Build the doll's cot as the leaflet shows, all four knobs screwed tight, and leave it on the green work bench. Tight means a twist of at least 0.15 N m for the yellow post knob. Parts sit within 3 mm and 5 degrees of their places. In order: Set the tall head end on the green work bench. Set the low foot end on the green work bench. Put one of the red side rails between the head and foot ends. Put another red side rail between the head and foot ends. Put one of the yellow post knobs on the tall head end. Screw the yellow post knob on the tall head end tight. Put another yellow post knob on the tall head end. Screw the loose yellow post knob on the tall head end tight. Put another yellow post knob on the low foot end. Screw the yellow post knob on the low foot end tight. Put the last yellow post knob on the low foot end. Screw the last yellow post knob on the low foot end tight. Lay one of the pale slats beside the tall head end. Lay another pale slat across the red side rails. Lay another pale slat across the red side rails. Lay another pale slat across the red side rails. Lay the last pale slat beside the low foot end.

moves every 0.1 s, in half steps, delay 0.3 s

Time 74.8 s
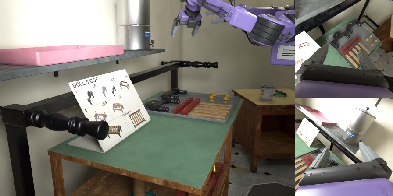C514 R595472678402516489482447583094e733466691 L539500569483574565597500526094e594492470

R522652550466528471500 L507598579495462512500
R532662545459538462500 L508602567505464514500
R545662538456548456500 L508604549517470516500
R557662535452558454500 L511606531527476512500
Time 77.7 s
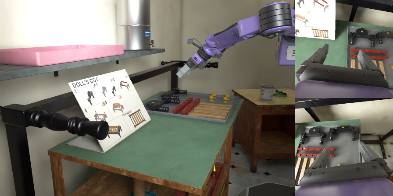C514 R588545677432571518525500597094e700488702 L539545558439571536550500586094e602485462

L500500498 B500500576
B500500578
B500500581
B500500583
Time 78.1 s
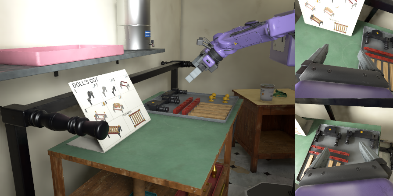C514 R565545650429571501502500600094e664488699 L545545524432571521529500596094e632485443

R500500500 B500500585
B500500585
B500500586
B500500587
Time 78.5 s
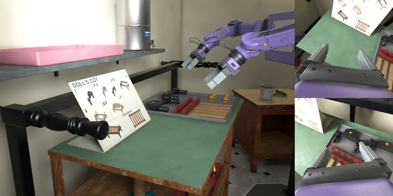C514 R550545622431571486481500598094e640488692 L557545493429571506508500600094e655485434

B500500588
B500500587
B500500586
B500500584
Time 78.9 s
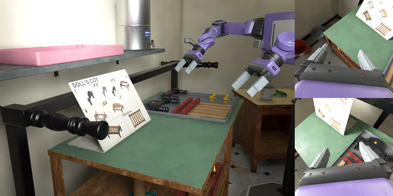C514 R540545584436571469456500590094e610488675 L580545462430571488483500598094e690485429

R500498500 B500500583
B500500581
B500500578
B500500575
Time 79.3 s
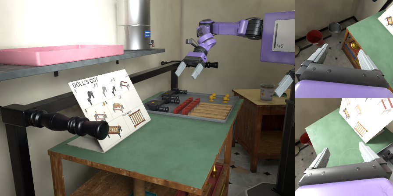C514 R541545540448571453432500574094e579488644 L614545434436571469455500590094e733485436

B500500572
B500500568
B500500564
R500500502 B500500560
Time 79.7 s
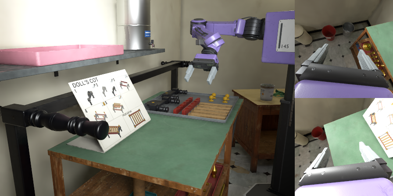C514 R551545506460571442417500556094e565488616 L646545420445571455436500577094e761485448

B500500555
B500500550
R500500502 L498498502 B500500545
B500500540
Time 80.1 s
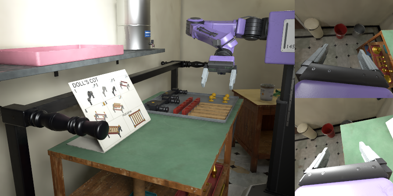C514 R563545484470571436409500542094e559488598 L671545415454571446424500565094e777485459

B500500534
L498500500 B500500529
R498500502 B500500523
B500500517
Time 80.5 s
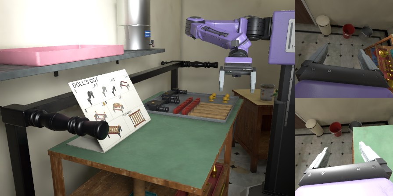C514 R577545465480571432404500527094e555488576 L694545414462571440415500553094e793485474

R498500502 L498500500 B500500511
hold
B505500501
B516500500
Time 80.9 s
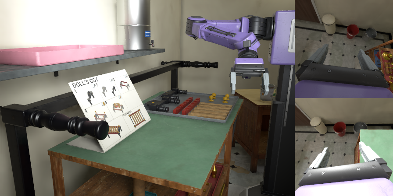C514 R583545458485571431402500521094e555488569 L704545414466571438412500547094e797485480

B529500500
B541500499
L497506490 B551500499
B558500500
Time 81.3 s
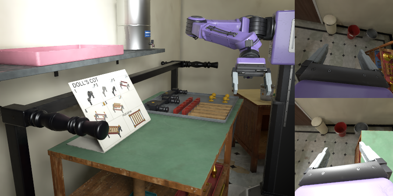C514 R583544455485570430402500521094e552488563 L703544411467570437412500547094e795485474

B562500500
B563500500
B562500500
B558500500
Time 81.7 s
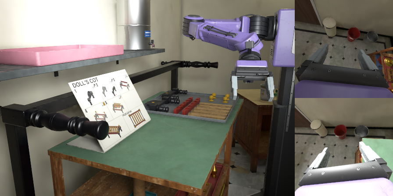C514 R574545433485571431402500521094e544488541 L695545389467571437412500547094e787485452

B550500500
B540500500
B529500500
B516500500
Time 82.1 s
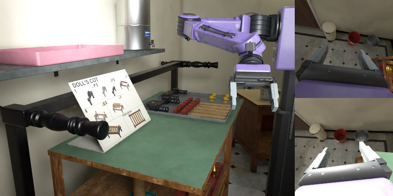C514 R565546408485571431402500521094e536488517 L686545364467571438412500547094e779485428

B505500499
B500500493
B499500485
B499500476
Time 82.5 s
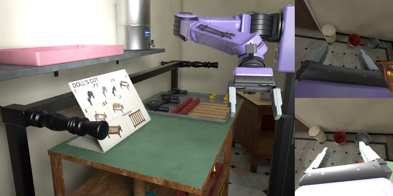C514 R562546398485571431402500521094e533488510 L682546354467571438412500547094e776485421

R496502500 L496502498 B500500469
B500500461
R498500502 B500500454
L498498502 B500500448
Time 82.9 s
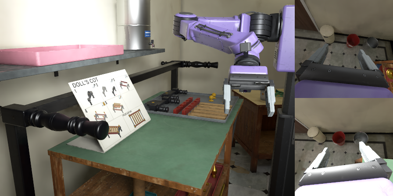C514 R558545404482571432403500525094e533488515 L677545355464570439414500550094e773485417

B500500442
R498500502 B500500437
B500500431
B500500427
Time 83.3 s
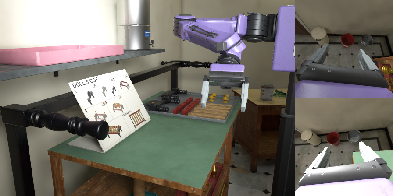C514 R543545422472571435408500539094e537488539 L653545355455571445422500563094e755485400

B500500423
L500498502 B500500420
L500500502500502500500 B500500418
R500500502 B500500417
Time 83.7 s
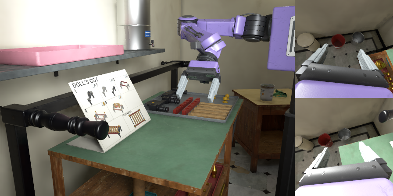C514 R528545450459571442418500557094e547488567 L622545362445571456437500578094e730485384

L500500500 B500500416
B500500415
B500500416
B500500418
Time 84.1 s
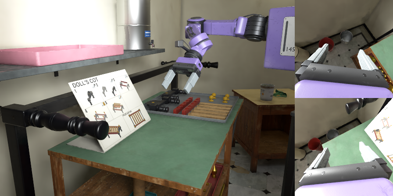C514 R519545487446571454435500576094e566488596 L588545378435571471459500591094e698485373

B500500420
B500500423
B500500427
B500500432
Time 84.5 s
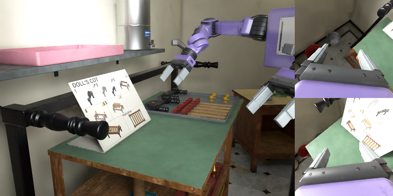C514 R518545520438571467453500588094e585488613 L562545399431571486480500598094e673485370

R500500498 B500500437
B500500442
B500500448
L502500498 B500500455
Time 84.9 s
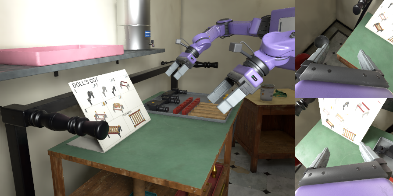C514 R526545556431571483475500597094e616488632 L539545428429571503504500600094e636485374

R500498498 B500500463
B500500470
L500500498500498500500 B500500478
R498500498 B500500485
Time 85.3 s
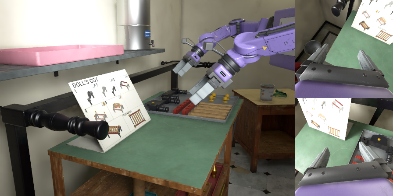C514 R535545577430571493490500599094e634488638 L529545449431571513519500598094e619485380

R498500498 L500500496
hold
hold
hold
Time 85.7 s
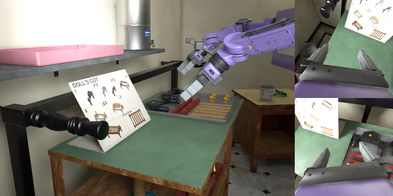C514 R539545585429571497496500600094e640488640 L526545457431571517524500597094e612485383

hold
hold
R499500516500504500500
R497500534500508500500
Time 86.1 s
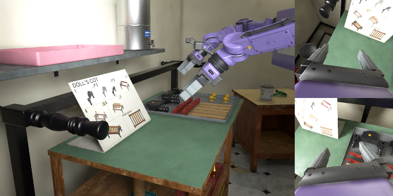C514 R539545584429571497496500600094e640488640 L526545456431571517524500597094e613485382

R494512566500516500500
R492530592500522500470
R490552612500526500500
R487568619500528500500
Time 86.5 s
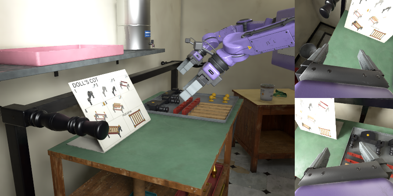C514 R539545588429571500499500600094e641488640 L526545456431571517524500597094e613485382

R488580617500528500500
R488584615500528500500
R488588611500526500500
R488588609500526500500
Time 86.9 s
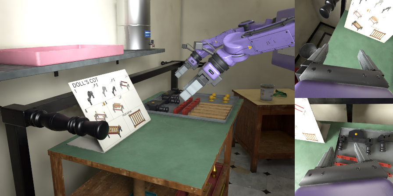C514 R536555608430571511516500599064e645490641 L526545456431571517524500597094e613485382

R487590603500524500500
R488590595500522500500
R487582577502518500500
R489572559502514500500
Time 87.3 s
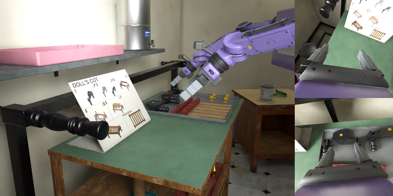C514 R534574632434571524534500594064e640493640 L526545456431571517524500597094e613485382

R491552537
R492534519500506502500
R495516508
hold
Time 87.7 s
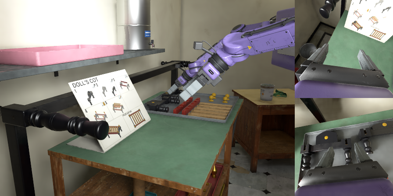C514 R532586643436571530542500591064e634497638 L526545456431571517524500597094e613485382

hold
hold
R496508500
R494516503
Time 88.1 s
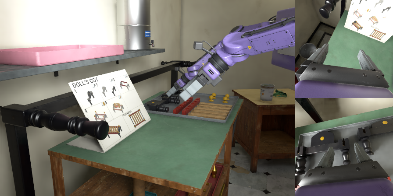C514 R531589645436571531544500590064e631499637 L526545456431571517524500597094e613485382

R490530505500500498500
R487538507
R487538507
R490528505
hold
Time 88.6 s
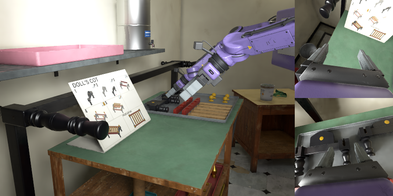C514 R529593646437571531544500590064e628501635 L526545456431571517524500597094e613485382

hold
hold
R500500500500500500460
R500500502500500500460
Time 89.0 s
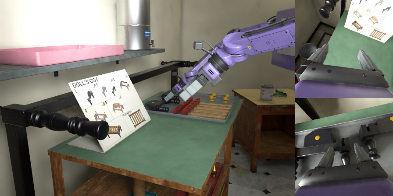C514 R528598646437571531544500590064e625503633 L526545456431571517524500597094e613485382

R500500500500500500460
R500500500500500500490
R500500500500500500490
R500500500500500500490
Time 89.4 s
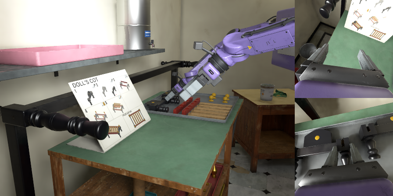C514 R528598647437571531544500590040e625503633 L526545456431571517524500597094e613485382

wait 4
R500488500 L501488516506504499500
R502472498500498502500 L499476536512512497500
R504444482499494506500 L499462574527524490500
R511424461497490512500 L503456607538534483460
R521414424496482522500 L505458631544542474460
R530418390493472532500 L506466639545544468460
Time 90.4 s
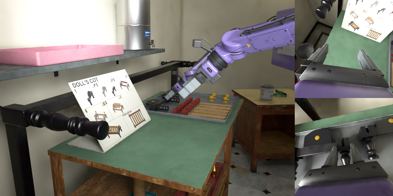C514 R528594646436571530542499591040e627501635 L526542463435571527530492595094e612484383

R534430362489464539500 L508474641542546462486
R535440351484460541500 L509480643536546455500
R538446343481458538500 L513486646529548448500
R538448341477458538500 L517490646521550442500
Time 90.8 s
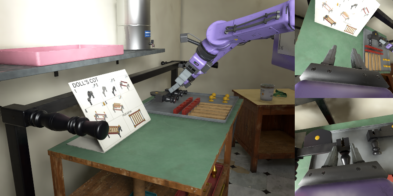C514 R533579628421559517527509596040e641498640 L527536487460570560548460578042e601480391

R538450341473458536500 L521494644513550441500
R536452343471458532500 L524500641505548442500
R529452356474462526500 L527506623498540452500
R519454375478468520500 L525512603493532463500
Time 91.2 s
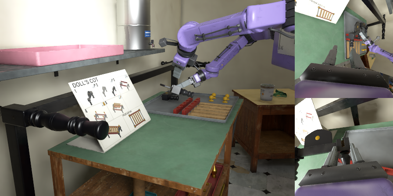C514 R540569600409539488498525597040e649499641 L529534513506566575550433555042e583485412

R510462409485478513500 L520512568494520477500
R503472438489486507500e488514495 L514510541497510488500
R501484468e496510498
L502502504
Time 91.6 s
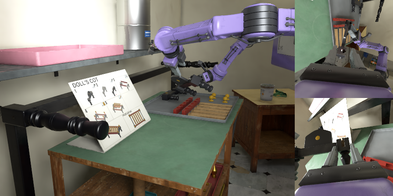C514 R544562579409525467476535591040e648501641 L533535532537562569542423547042e574489435

R500496496 L502500500500500500500
hold
L500500500
hold
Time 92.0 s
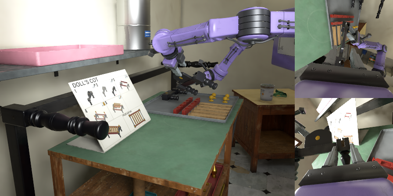C514 R544560573410522462472537589040e646502640 L534536536541561567541421546042e573490443

hold
L504506502
R500498500496500502500 L507514509
L512524519502500500500
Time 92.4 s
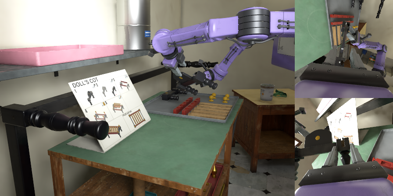C514 R544560573410522462472537588040e646502640 L534536536541561567541421546042e573490443

L518532528
L521534532502502498500
L521532532
L518524526
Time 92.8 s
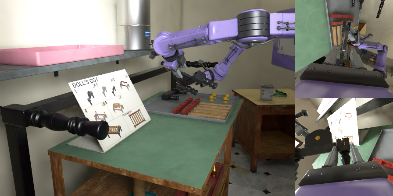C514 R544560573410521462472538588040e646503640 L536540539542561568541421546042e573493445

L513516517
R502498498 L507508509
hold
hold
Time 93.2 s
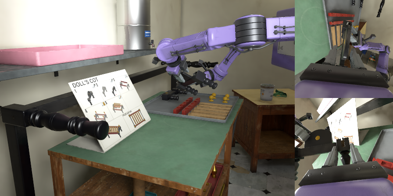C514 R544560573410521462472538588040e646503640 L539545544543560568541420545042e573496448

L500500500500500500460
L500500500500500500460
L500500500500500500460
hold
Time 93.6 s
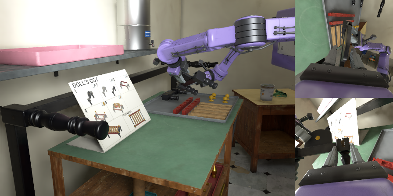C514 R544560573410521462472538588040e646503640 L540545544543560568541421545041e573496448

hold
hold
R500498500500500498526
hold
hold
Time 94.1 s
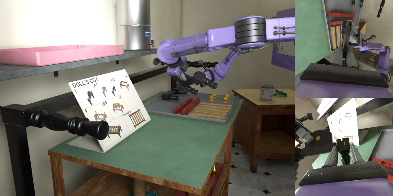C514 R544560573410521462472537588040e646503640 L540546544543560568540420545014e573496448

L502496500502500500500
hold
hold
hold
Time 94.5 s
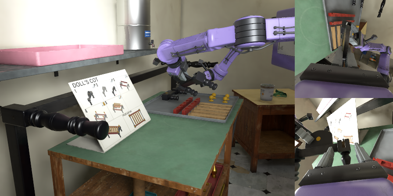C514 R544559573410522462472538588066e646502640 L540546544542560567541421545015e573496448

R512498503
R523496510
R542492526502502500500
R552492545504504498500 L500496496500498502500
R545500578509512493500 L497492484503494508500
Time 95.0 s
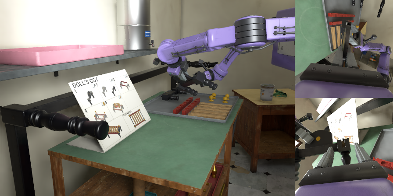C514 R545559573410522462472538588066e648502641 L539546544542560568541421545014e573496448

R529512609513520487500 L493486463507488517500
R502524633520528484500 L482488426509476535500
R483534645522532480500 L476496389508466551500
R471538650522534476500 L472510363503460562500
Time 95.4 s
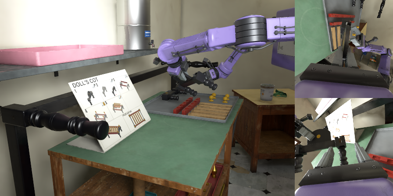C514 R553559584409526468478535591066e660496642 L539545543538561569543422546014e574495441

R467542650520534474500 L475522355494460566500
R465544649518534474500 L478530362487462559500
R463548649517532471500 L481532376481466553500
R461550645513530471500 L483532394478472540500
